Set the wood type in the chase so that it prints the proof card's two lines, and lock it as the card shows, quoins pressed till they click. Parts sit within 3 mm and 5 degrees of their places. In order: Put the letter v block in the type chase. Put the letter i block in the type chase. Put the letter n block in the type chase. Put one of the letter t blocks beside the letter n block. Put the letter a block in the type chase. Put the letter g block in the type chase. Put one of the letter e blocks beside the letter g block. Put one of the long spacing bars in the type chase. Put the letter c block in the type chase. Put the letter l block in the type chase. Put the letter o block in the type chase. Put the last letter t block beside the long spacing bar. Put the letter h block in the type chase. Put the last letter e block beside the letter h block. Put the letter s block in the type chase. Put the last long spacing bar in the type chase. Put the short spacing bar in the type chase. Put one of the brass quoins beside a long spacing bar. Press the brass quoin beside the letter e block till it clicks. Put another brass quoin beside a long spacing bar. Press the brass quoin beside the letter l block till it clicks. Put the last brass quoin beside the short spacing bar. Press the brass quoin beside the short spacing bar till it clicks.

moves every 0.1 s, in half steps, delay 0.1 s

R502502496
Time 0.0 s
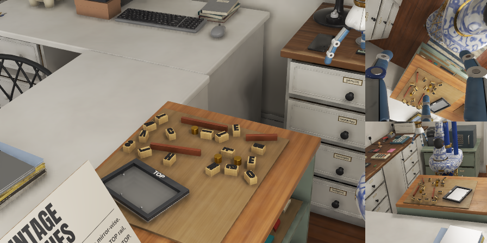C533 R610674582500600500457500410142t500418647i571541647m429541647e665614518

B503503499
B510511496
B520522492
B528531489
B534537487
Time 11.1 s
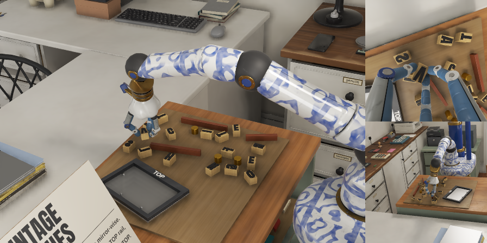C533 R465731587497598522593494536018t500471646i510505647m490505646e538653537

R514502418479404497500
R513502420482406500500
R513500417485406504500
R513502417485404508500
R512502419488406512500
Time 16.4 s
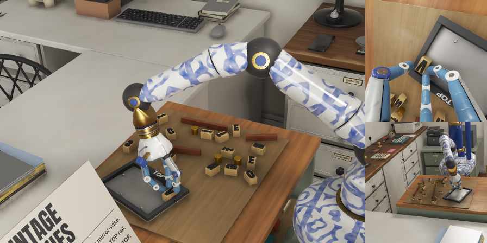C533 R479737533524594476434534567024t500462646i510505647m490505647e541652542

R500486500509500509500
R501474503516500514500
R511474523513510510500
R522484548510522502500
R533494575512534499500
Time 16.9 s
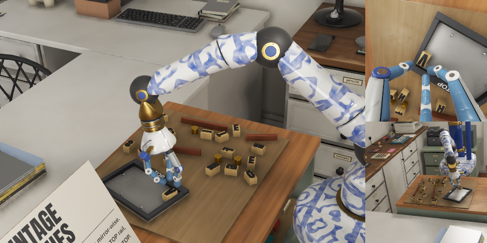C533 R481732539515598484438522575024t500462646i510506647m490505647e547643540

R541500595513544500500
R548500605513548500500e539476525
R549502607513548502500e538478527
R546502604513548502500e533482520
R547502606513550502500e529486518
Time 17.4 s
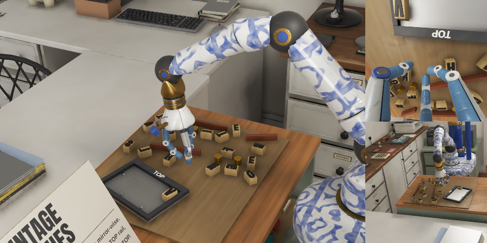C533 R493731567509599490478512597024t500462646i510506647m490505647e557637546

R547502606513550502500e528490520
R548502605512548503500e525494521
R548502605511548505500
R545502601511548505500
R536506583509538504500
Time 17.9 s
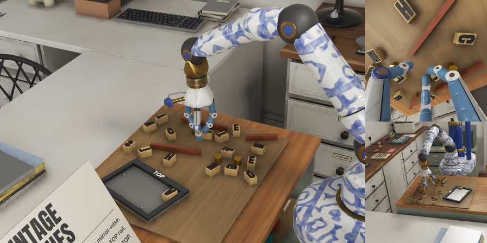C533 R506731597502600497525502597024t500462646i510506647m490505647e563637553

R526512557505526503500
R513510528504514502500
R504504511
hold
hold
R499516502
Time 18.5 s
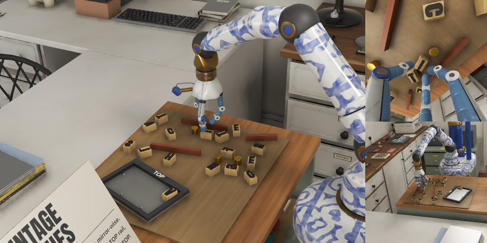C533 R509733605500600500537500593024t500462646i510506647m490505647e563638556

R498528504
R496532503
R498530499
R499522497
R499514497
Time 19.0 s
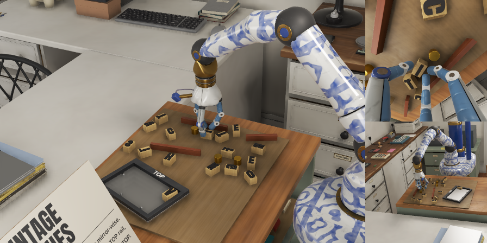C533 R508739605500600500537500593024t500462646i510506647m490505647e561641557

R499508497
hold
R501502498
hold
hold
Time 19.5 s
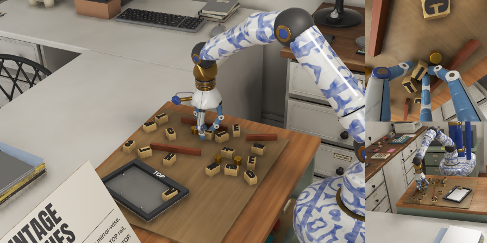C533 R508740605500600500537500593024t500462646i510506647m490505647e561641557

hold
Rt500509500
hold
hold
Rt500504500
Rt500505500
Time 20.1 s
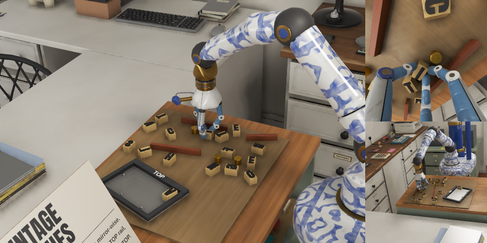C533 R508740605500600500537500593019t500471647i510506647m490506647e561641557

Rt500506499m500500499
Rt500507498
Rt500507498i500498499
Ri500496499m500497500
Rt500505498i500495499m500496500
Rt500503498i500493498m501494500
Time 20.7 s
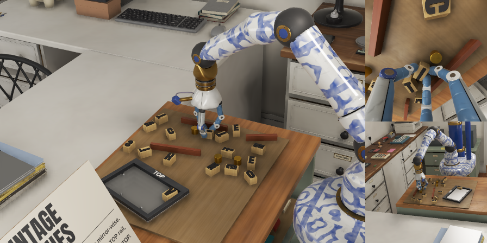C533 R508740605500600500537500593019t500473647i510507647m490507647e561641557

hold
R500500500
R500490500
R500478500
R500466500
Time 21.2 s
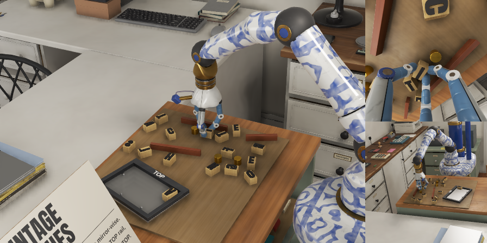C533 R508738605500600500537500593019t500471647i511504646m491505647e562640557

R497460496
R487468481500490500500
R473480459500478500500
R458492434500464500500
R449498416500454500500
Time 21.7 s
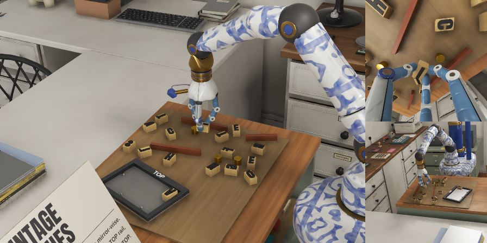C533 R503730596500600500521500598019t500471647i511504646m491505647e562636551

R443502406498452499500
R441502406498450499500
R443502406500450500500
R443502405500450500500e482504478
R443502406498452499500
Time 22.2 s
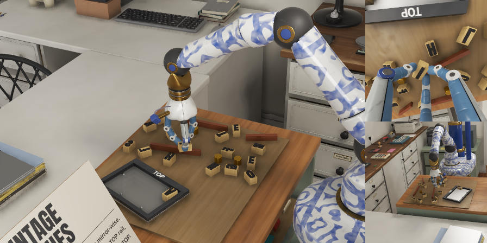C533 R486730567501600500469500595019t500471647i511504646m491505647e556636544

R442502408497452501500
R443502406499452502500
R443504409500452500500
R455508428500460500500
R469512450499472502500
